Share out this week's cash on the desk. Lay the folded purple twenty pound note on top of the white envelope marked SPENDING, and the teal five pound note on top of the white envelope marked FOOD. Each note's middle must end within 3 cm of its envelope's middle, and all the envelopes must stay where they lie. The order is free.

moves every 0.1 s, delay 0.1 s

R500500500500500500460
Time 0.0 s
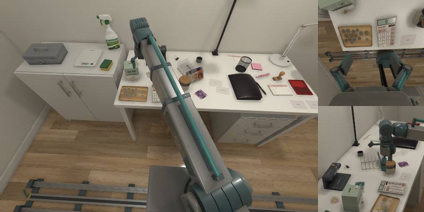C556 R476636408500600500600500495096e486585386

R501505506500499500460
R503512514500497500460
R506523526500494500460
R509532537500492500460
R510538544500490500460
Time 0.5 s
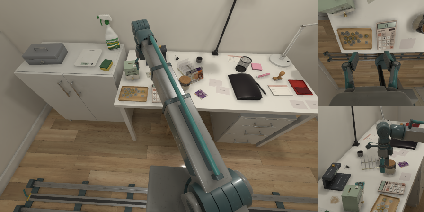C556 R478642415500600500600500500053e487590393

R510541548500489500473
R511542549500489500500
R511542548500489500500
R511542548501489500500
R511542548501489500500
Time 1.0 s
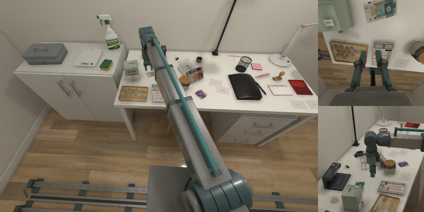C556 R482658434500600499599500515026e490602409

R511541548501489500500
R511542548500490500500
R510540545500491500500
R508537539500492500500
R507532530501494500500
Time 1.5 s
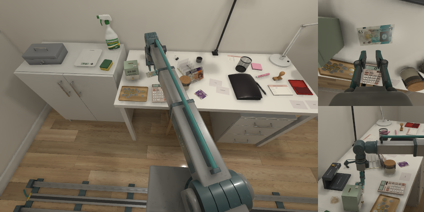C556 R486676454500600499596500529026e493618428

R505525522
R503517513
R501509506
hold
hold
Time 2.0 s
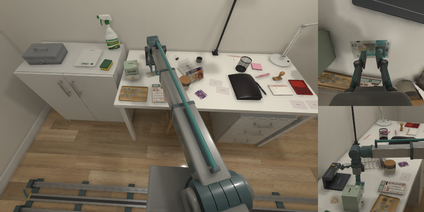C556 R488684461500600500594500533026e495627437

R500500500
R500501500
R500504500
R500506500
R500507500
R500507500
R500507499
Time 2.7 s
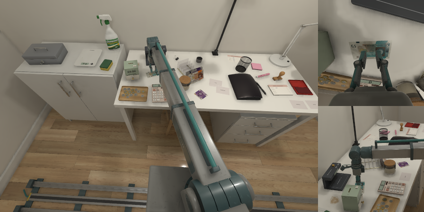C556 R488686461500600500594500533026e495629437

R500508499
R500508499
R500508500
R500507500
R500507500
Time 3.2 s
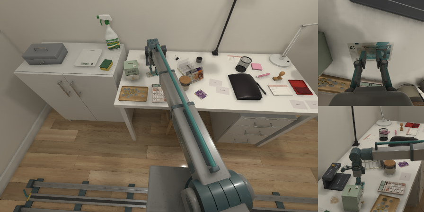C556 R488689461500600500594500533026e495631437

R500507500
R500507500
R500500500
hold
hold
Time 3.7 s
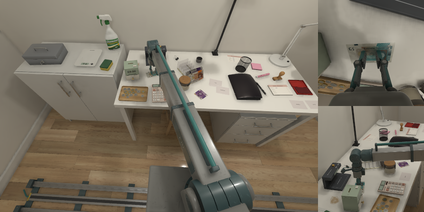C556 R488691461500600500594500533026e494633437

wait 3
R500501500
R500502500
hold
R500502500500500500490
R500503500500500500490
R500503500499500500490
R500503500499500500490
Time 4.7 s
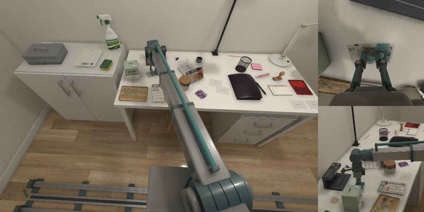C556 R488691461500600500594500533018e494633437

R499502500500500500492
R499502500500500500494
hold
R500502500500500500497
hold
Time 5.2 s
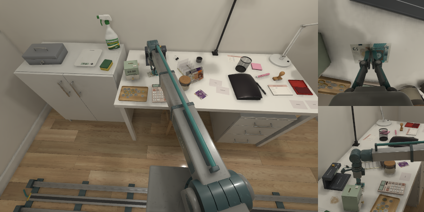C556 R488691461500600500594500533002e494633437

R500502500500500500505
R500500500
R500495500
R500487500500500500497
R500475500
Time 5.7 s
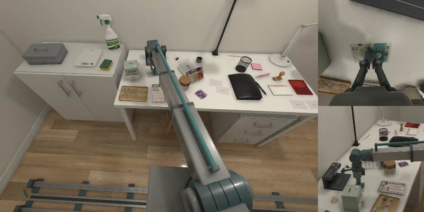C556 R488690461500600500594500533004e494632437

R500467500
R500465500500500500505
R500468500
R500478500
hold
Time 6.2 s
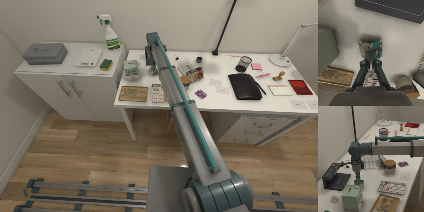C556 R488677461500600500594500533004e494622437

R500497500500500500497
R500500500
hold
hold
R500500500500500500505
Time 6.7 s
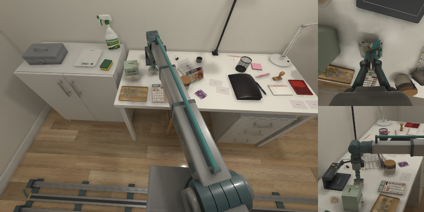C556 R488676461500600500594500533001e494619437

R500500500
hold
R500500500500500500497
hold
hold
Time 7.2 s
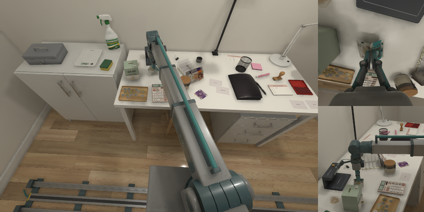C556 R488676461500600500594500533002e494619437

R500500500500500500505
hold
hold
R500500500500500500497
hold
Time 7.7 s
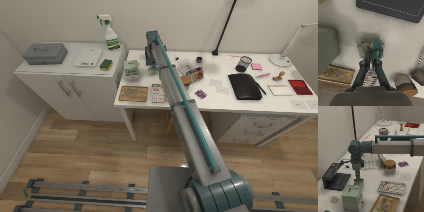C556 R488676461500600500594500533004e494619437

hold
R503495494500501500500
R508488486500502500505
R516485471500504500500
R523488456500506500500
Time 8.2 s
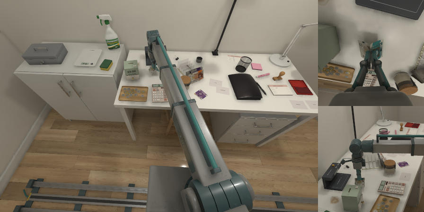C556 R490673457500600500595500531003e497617433

R527494445500507500497
R530497440500507500500
R532499440500507500500
R534500442499507500509
R537500444499507500500
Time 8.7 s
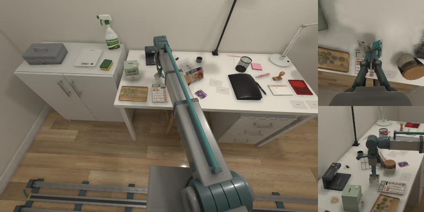C556 R503671433500600500598500521001e508615408

R539500445499507500500
R542500446500507500500
R543500448500507500500
R545500450500507499500
R546502451499507499500
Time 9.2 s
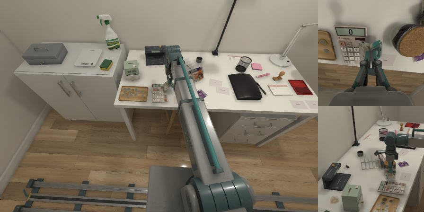C556 R521671410500600500599500511002e524616385

R544512455499507499500
R539525460500507500500
R528537472500505500500
R516543484500503500500
R507538494
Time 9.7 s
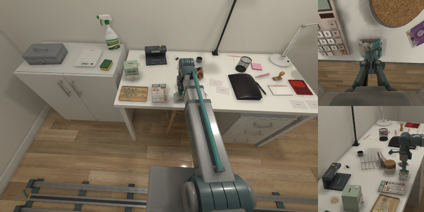C556 R536682395500600500600500503002e537625370

R502529498
R501517500
R500508500
hold
hold
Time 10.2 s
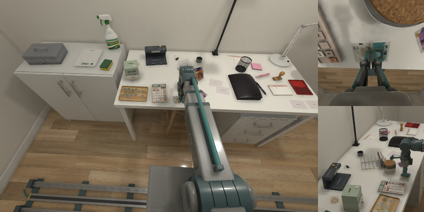C556 R536690395500600500600500502002e537631370

hold
R500500500500500500512
hold
hold
hold
hold
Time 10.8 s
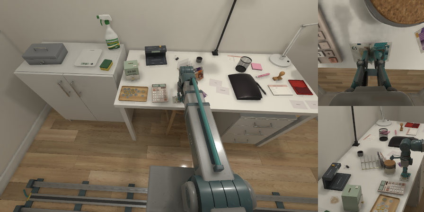C556 R536690395500600500600500502014e537631370

hold
R502493501500500500512
R506485502500499500500
R516477505500494500500
R526475508500488500500
R536479511500482500500
R541487513500479500500
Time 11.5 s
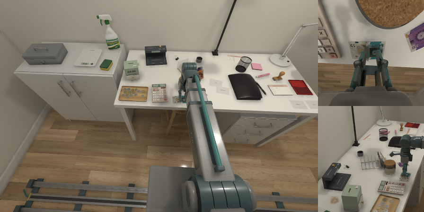C556 R542682397500600500599500511026e544624372

R544493514500478500500
R544498514500478500500
R545500514500478499500
R544503514500478499500
R540505513500480499500
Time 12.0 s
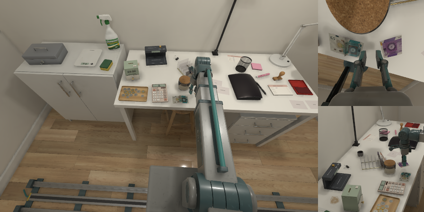C556 R561680402500600500591500542026e559623378

R534508511500482500500
R526511508500488500500
R519513506
R511510504
hold
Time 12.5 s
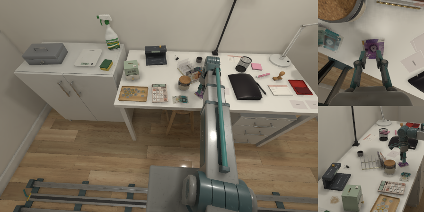C556 R573684406499600500581501559026e569627382

hold
hold
R500510499
R501518499
R501520499
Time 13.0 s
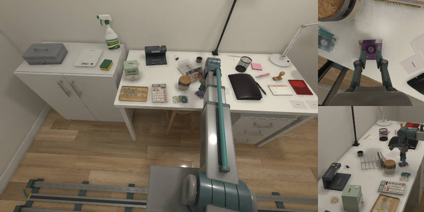C556 R574687407500600500581500559026e569629382

R501515499
R500509500
hold
R500503500
R500503500500500500490
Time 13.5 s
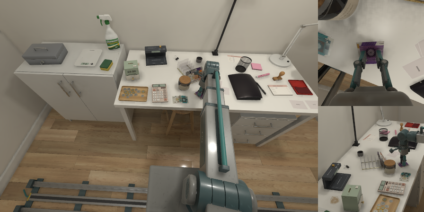C556 R574691407500600500581500559026e569632382

R500503500500500500490
R500503500500500500490
R500503500500500500490
R500503500500500500492
R500503500500500500494
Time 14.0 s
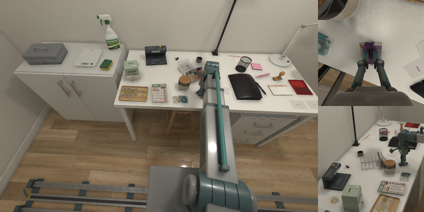C556 R574691407500600500581500559008e569632382

hold
hold
R500498500
R500491500
R500481500500500500496
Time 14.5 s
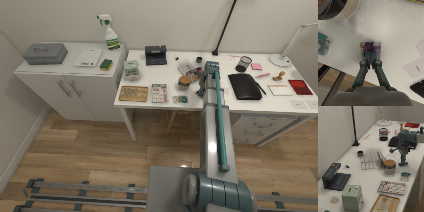C556 R574690407500600500581500559003e569632382

R500470500
R500465500
R500465500500500500510
R500473500
R500484500
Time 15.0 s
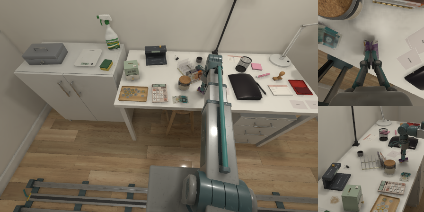C556 R574677406500600500581500559004e569621382

R500494500500500500497
R500499500499500500496
hold
hold
hold
